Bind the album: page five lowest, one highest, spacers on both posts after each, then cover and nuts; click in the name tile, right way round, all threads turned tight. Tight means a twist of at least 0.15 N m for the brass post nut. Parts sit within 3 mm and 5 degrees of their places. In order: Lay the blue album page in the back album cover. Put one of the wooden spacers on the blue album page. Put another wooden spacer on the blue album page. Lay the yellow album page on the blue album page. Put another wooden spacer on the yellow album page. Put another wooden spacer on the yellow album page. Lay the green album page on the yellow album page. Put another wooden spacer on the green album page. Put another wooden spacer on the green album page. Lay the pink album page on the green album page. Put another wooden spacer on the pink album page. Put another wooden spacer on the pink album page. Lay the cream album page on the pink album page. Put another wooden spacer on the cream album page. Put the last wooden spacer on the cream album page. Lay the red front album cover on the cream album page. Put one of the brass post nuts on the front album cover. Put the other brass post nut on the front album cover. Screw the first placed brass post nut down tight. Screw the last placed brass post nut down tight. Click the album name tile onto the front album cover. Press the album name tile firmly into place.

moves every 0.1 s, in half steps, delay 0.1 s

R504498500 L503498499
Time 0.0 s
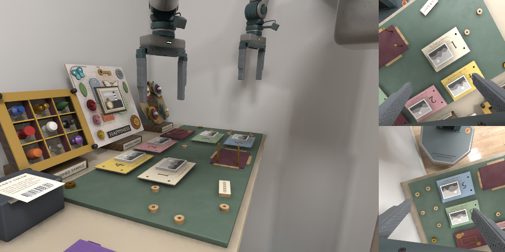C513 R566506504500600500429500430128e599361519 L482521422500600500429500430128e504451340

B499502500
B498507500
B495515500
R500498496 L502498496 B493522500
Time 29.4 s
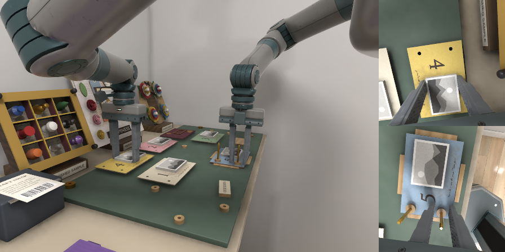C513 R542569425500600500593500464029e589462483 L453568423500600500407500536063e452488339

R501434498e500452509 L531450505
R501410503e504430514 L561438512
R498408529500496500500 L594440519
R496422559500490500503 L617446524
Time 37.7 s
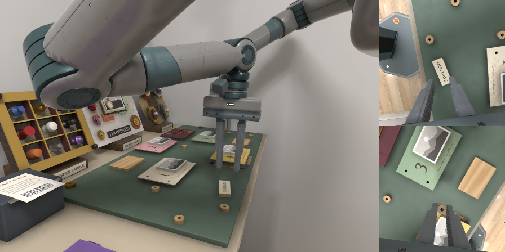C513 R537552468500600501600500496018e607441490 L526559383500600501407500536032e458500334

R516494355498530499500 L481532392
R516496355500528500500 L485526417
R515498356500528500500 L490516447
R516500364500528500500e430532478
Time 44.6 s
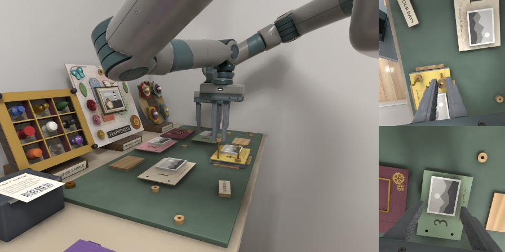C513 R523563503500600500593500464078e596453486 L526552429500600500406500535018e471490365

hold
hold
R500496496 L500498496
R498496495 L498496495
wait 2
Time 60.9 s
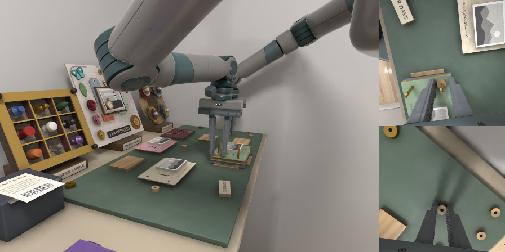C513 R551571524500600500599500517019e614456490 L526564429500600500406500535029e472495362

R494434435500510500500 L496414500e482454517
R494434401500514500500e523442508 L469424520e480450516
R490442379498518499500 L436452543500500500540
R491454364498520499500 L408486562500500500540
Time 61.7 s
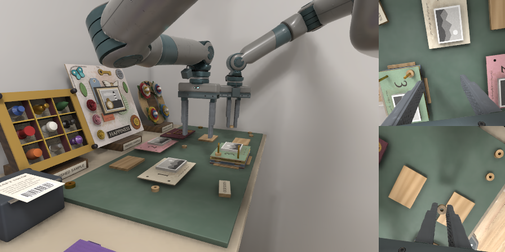C513 R547555493500600500600501500019e620442491 L507553442500600499406501535078e468484366

R489480351498520499500 L386526577
R489484351498520499500 L386528577
R488486353498522499500e446502496 L387530576
R489490360498520499500 L397528570
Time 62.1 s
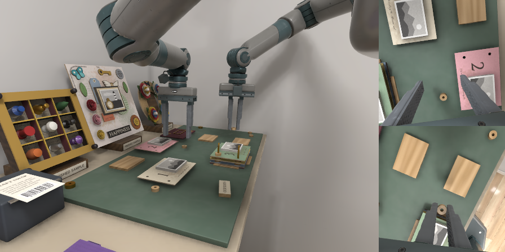C513 R545553470500600500599500488019e615440491 L489557455501600499406501535078e471481371

R488490369500520500500 L407526564
R489492372500518500500 L424524553
R489494367500520500500 L441518539
R488496362499520502500e417524481 L462512525
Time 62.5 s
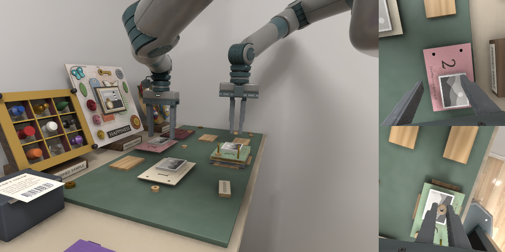C513 R543552449500600501598500478019e606441490 L474562465501600499406501535078e481478381

R488500362498520499500 L478506511e545486535
R488500378498518499500 L492502502502502501500
R492502405498514499500
R497504437
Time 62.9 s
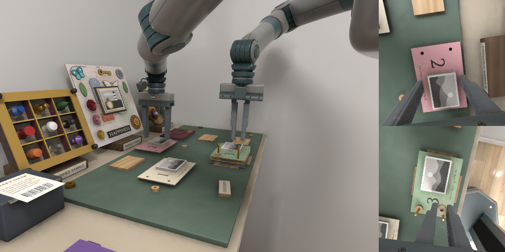C513 R541552429500600500595500468019e592445486 L470563468500600500406500535078e488475387

R500502466 L503498495
hold
hold
hold
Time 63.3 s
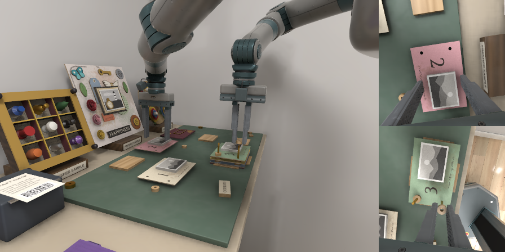C513 R541552423500600500594500465019e587448484 L470563468500600500407500536078e489475387

hold
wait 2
R501500498 L503494490
hold
L503496490
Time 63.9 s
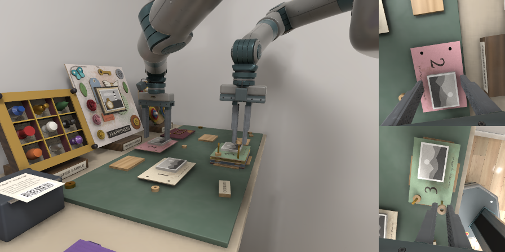C513 R541552423500600499594500465019e587448484 L470563468500600500407500536078e488475387

hold
hold
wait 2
R499502497
R499506497 L501496494
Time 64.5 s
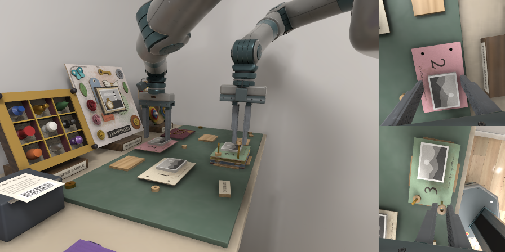C513 R541552423500600499594500465019e587448484 L471563468500600500407500536078e487476386

R499510497
R501516498
R502524496502500501500
R502536496 L502504496
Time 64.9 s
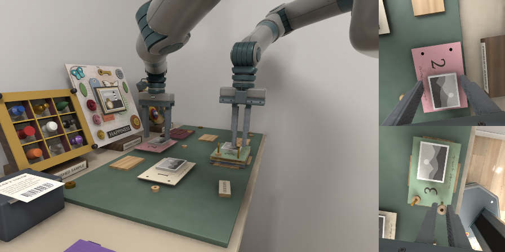C513 R541554423500600499594500465019e587449484 L471563468500600500407500536078e487476386

R500546496 L501512498
R499546497 L501522498
R499538497 L502524496
R501526498 L503520495
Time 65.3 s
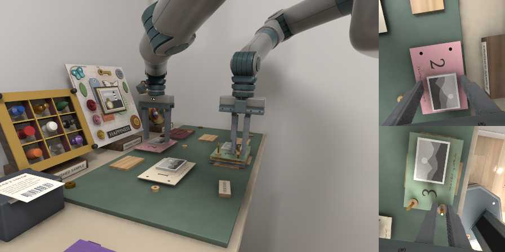C513 R541561423500600500594500465019e586454483 L470566468500600500407500536078e490476388

R499514497 L504512493
L502506492
hold
hold
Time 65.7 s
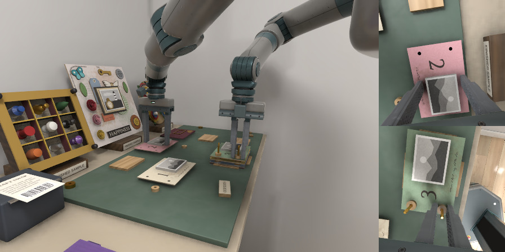C513 R541564423500600500594500465019e586457483 L470568469500600500407500536078e494476390

R502500496500500500510 L502496492500500500481
hold
hold
hold
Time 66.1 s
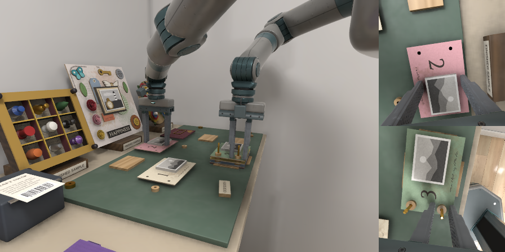C513 R541564423500600500594500465029e586457483 L470569469500600500407500536078e496476391

hold
R499498497
hold
hold
L505494491502500501495
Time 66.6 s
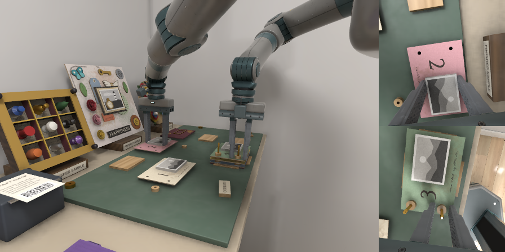C513 R541564423500600500594500465029e586457483 L470569469500600500407500536063e497476391

hold
hold
hold
hold
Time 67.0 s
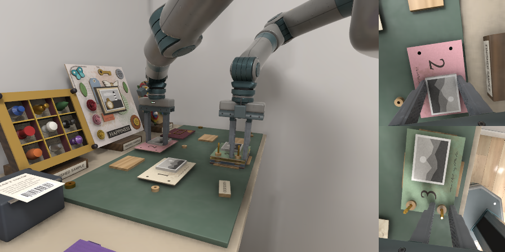C513 R541564423500600500594500465029e586457483 L471568469500600500407500536063e494477389

L502496492
hold
R501496498 L502494492
R503486504 L502484492
R505478512500504500500 L505470491
R513476532500522500500 L519456485
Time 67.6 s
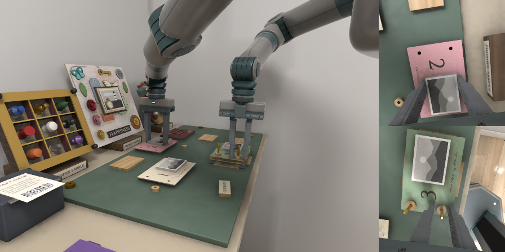C513 R541564423500600500594500465029e586457483 L471568469500600500407500536063e493477389

R519478553500542500500 L536446479
R526482575500564500503 L558444472
R531488591500582500500 L583444463
R537492604500598500500e605494524 L603450455498498499500e456506463
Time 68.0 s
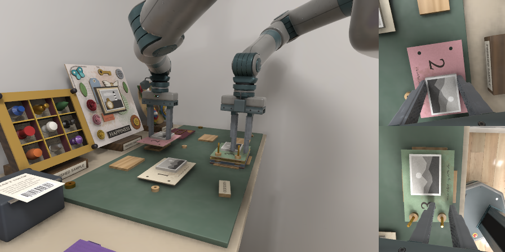C513 R543561431500600500586500449032e595454486 L475561467499600501407499536063e482477382

R540496612500606500500 L618458449e469508472
R538496616500608500500 L624466446e482510479
R540498616501610498500 L629474446e495516488
R540500616501610498500 L630478447e504520493
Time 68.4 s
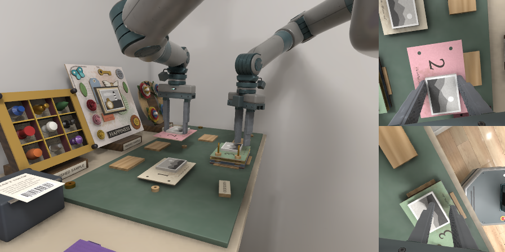C513 R549560448500600499547500411032e612453490 L492554460499600501406499535063e475478376

R540500616501610498500 L630484447e513522500
R540502616502610501500 L630486447e519522503
R540502616502610501500 L630488447e525522509
R541504615500610500500 L629492449
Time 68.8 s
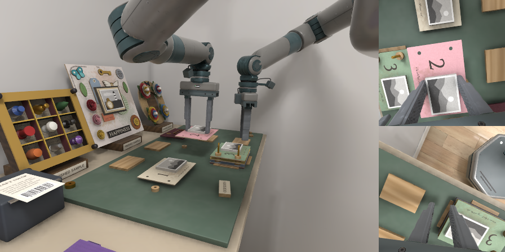C513 R555560467500600499488499401032e627453491 L512552452499600500406499535063e476481375

R540504616500610500500 L624496451
R538504616501610498500 L608500455
R538504616503610499500e534504496 L582502465
R539506614503610499500e530504495 L556502476
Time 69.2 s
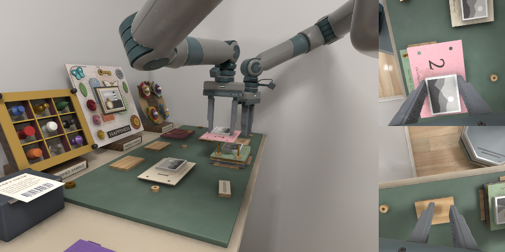C513 R561561483500600499439499421032e637454490 L530551446499600500406499535063e481485377

R540506616502610501500e520504497 L529502484
R540506616502610501500 L514500491
R540506616500610500500
R539508614500610500500
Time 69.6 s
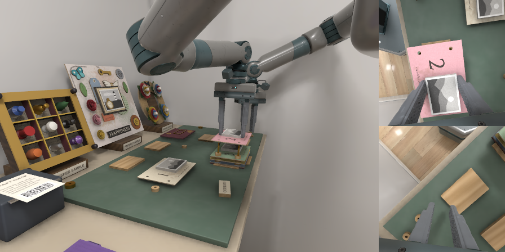C513 R568563504500600500403500477032e641455489 L539552442500600500406500535063e483487378

R538510611500608500500
R536510603503600499500e485514499
R529508581503580499500e482512500
R520504556503556499500e481508501
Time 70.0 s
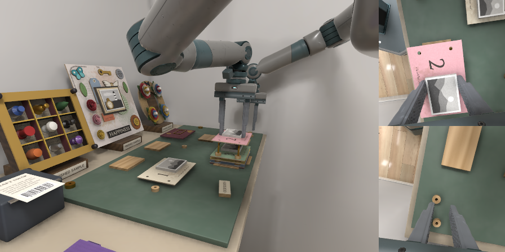C513 R574565523500600499407500535032e641457489 L539552442500600500406500535063e483487378

R511502531502532501500
hold
hold
R501496498
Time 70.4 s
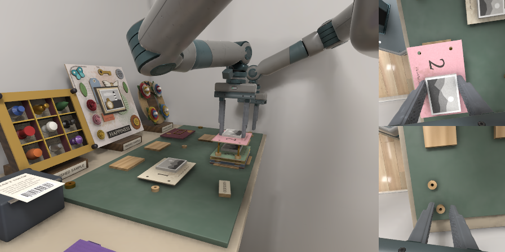C513 R576566530500600500418500557032e640458489 L539552442500600500406500535063e483487378

hold
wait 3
L500498500
R499496497 L500500500
hold
